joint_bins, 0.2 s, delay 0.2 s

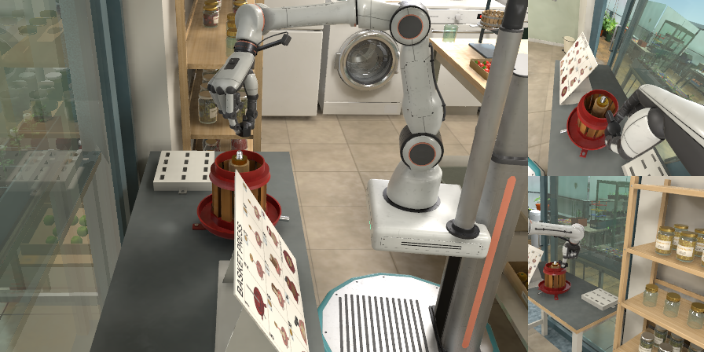R joints 5 7 91 12 91 -92, 560 114 254, -19 12 -97, 54 84 0, 14, tips 22 42 176, 22 90 177, 9 64 89, -14 60 79, -31 60 72. Torso joints 390. Base. Camera 388 1469 870, 7 -87 -49, -99 -10 2

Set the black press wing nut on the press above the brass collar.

114 138 109 121 143 121 1 128 128 128 128 128 128 128 128 128 128 128 128 128 128 128 128 128 128 128
